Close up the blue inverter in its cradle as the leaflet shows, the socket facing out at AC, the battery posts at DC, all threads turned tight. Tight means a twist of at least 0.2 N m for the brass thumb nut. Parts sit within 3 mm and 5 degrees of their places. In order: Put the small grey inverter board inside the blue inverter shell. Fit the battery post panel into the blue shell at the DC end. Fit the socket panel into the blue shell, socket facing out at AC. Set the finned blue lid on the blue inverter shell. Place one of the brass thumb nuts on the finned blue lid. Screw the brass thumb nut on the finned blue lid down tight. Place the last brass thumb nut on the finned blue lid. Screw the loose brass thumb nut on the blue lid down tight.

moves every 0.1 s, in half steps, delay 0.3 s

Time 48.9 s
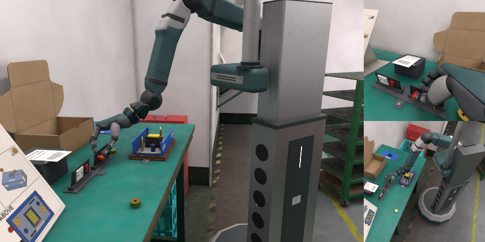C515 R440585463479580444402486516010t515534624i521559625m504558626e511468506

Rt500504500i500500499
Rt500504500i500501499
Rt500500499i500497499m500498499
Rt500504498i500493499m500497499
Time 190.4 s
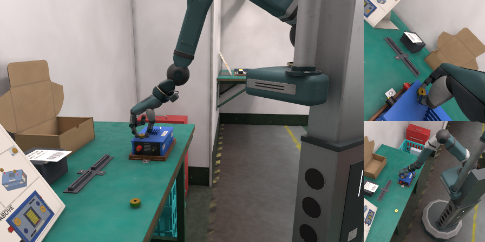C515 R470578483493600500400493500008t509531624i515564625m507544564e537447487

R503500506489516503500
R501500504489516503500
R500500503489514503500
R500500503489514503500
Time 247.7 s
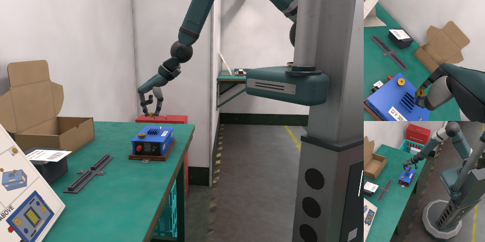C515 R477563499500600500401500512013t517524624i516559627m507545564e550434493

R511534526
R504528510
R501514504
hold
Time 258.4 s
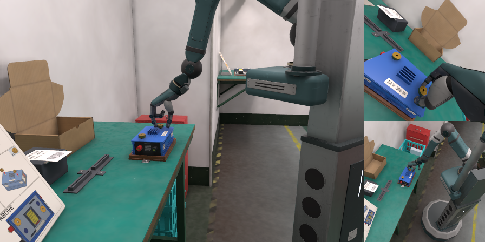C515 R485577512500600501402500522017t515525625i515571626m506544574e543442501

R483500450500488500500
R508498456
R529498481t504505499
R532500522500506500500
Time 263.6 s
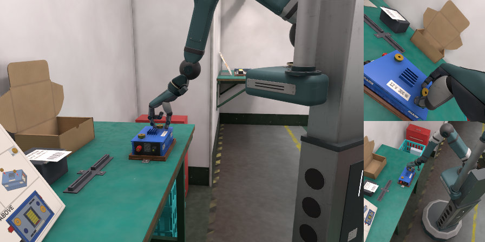C515 R485578509501600500402501520016t515525625i515569626m506544574e542442500

R469500479500494500500i500499500
R483500450500488500500
R510500455500490500500
R529500481500498500500t504505499
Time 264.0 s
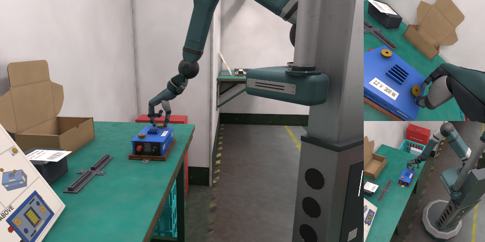C515 R482578515501600500403501524017t514524625i515568625m506544574e542443504

R531500523500508500500
R518500551500512500500t500501500
R493502545500510500500i499498499
R471500519500502500500i500496499
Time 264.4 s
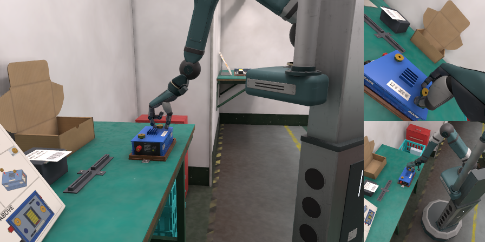C515 R484578509501600500402501520016t515525624i516569626m506544574e542442500

R469500479500494500500i500499500
R483500450500488500500
R510498455500490500500
R529500481t505505500
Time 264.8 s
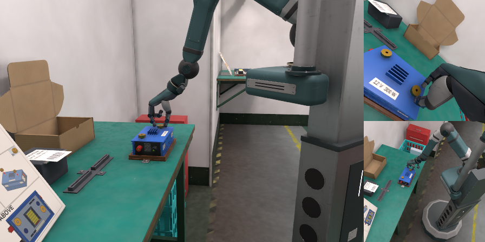C515 R482578515501600500403501524017t514524625i515568625m506544574e542443504

R531500523500506500500
R518500551499514501500t501501500
R492500544t499500500
R471500519500502500500i499496499
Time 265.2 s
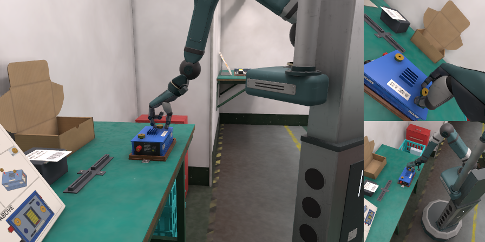C515 R485578509501600501402501520016t515525625i516569626m506544574e542442500

R469500479500492500500i499499499
R483500450500488500500
R510500455500490500500t504502499i500501500
R529500481500498500500t506505499
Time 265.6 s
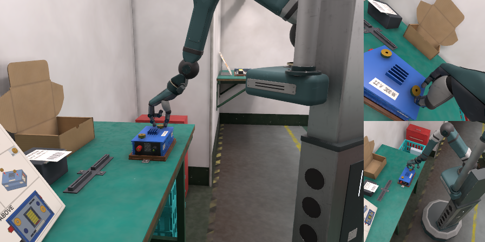C515 R482578515501600500403500524016t514525625i515568626m506544574e542443504

R531500523500508500500t502502499
R518500551500512500500
R492500544500510500500t499499500
R471500519500502500500i500496499
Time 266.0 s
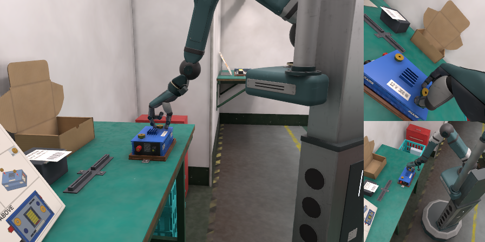C515 R484578509501600500402501520016t516526624i515569625m506544574e542443500

R469500479500494500500i500498500
R483500450500488500500i500499500
R510498455t503502500
R529500481t505505500
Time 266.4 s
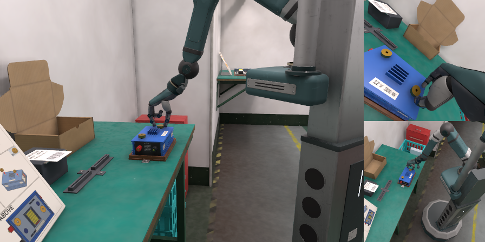C515 R482578515501600500403501524017t514524624i515569625m506544574e542443504

R532500522500506500500
R518500551500512500500t501501500
R492500544
R473500523500504500500
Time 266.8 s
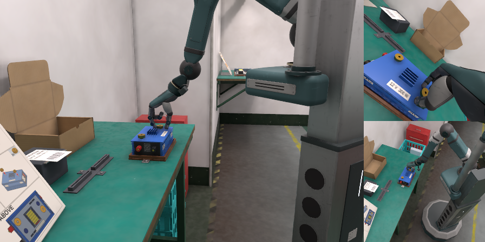C515 R484578509501600500402500520016t515525624i515569626m506544574e542443500

R476500509
Rt499500500
hold
hold
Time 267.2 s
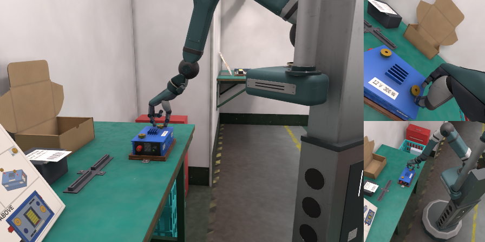C515 R482578516500600500403500525016t516525624i515569625m506544574e542443504

hold
R494500470500492500500
R492500445500486500500
R510500452t503502500
R527498479t506505500
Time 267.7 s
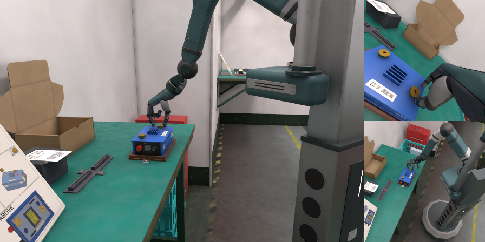C515 R481578516500600500403500525016t515525624i515569625m506544574e542444504

R532500522500506500500t503502500
R518500551500512500500t501500500
R492502544499510499500
R470500518t499499500
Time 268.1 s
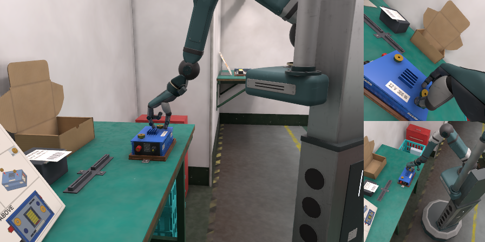C515 R484578508500600501402500519016t515525624i515569625m506544574e542443500

R469498479500494500500t499500500
R483500450500488500500
R508500456501490501500
R529498481t504505499
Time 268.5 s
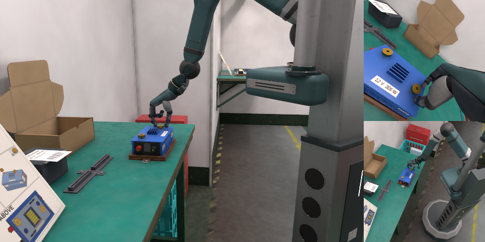C515 R482578515501600500403501525016t516525624i515569625m506544574e542443504

R532500522500506500500
R518500551499514499500t501500500
R492500544499510499500
R470500518500502500500t499500500
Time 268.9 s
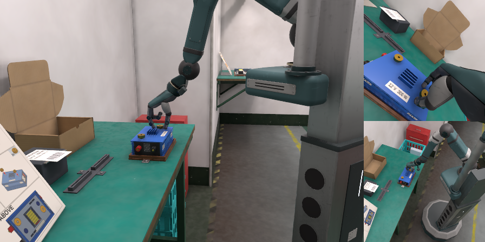C515 R484578508500600501402500519016t515525624i515569625m506544574e542443500

R471500478500494500500
R483500450500488500500
R508498456501490501500t504502500
R529498481t505505500
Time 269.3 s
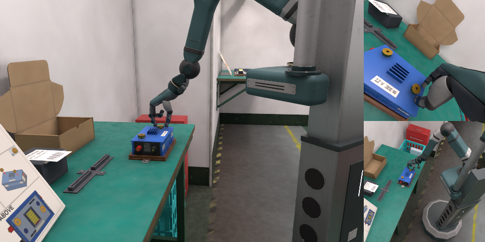C515 R482578516501600500403501525016t515525624i515569625m506544574e542443504

R532500522500508500500t502502500
R518500551500514500500
R492502544
R471500519
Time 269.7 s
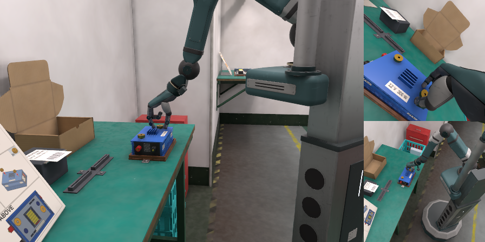C515 R484578508500600501402500519016t515525624i515569625m506544574e542443500

R469500479500494500500
R483500450500488500500
R510500455
R529498481
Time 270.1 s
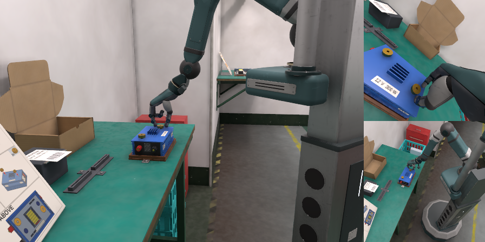C515 R482578516500600500403500525016t516526624i515569625m506544574e542443504

R532500522500506500500
R518500551500512500500
R492502544499510499500
R471500519
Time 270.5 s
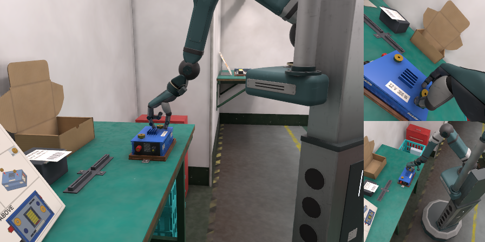C515 R484578508500600500402500519016t515525624i515569625m506544574e542443500

R469498479500494500500
R483500450500486500500
R510500455
R529500481t504505500
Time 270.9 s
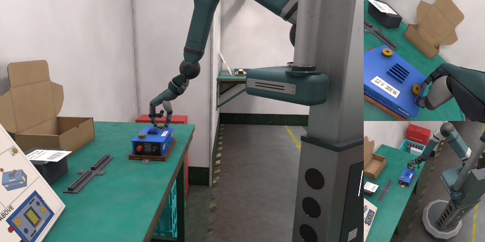C515 R482578516501600500403501525016t516525624i515569625m506544574e542443504

R531500523500506500500t501502500
R518498551500512500500
R500500538
R487500512
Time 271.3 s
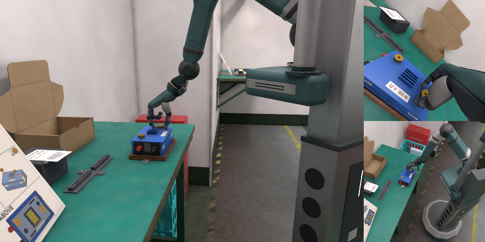C515 R484578508501600500402501519016t515525624i515569625m506544574e542443500

R487500493500498500500
R493500484500496500500
hold
R499500496
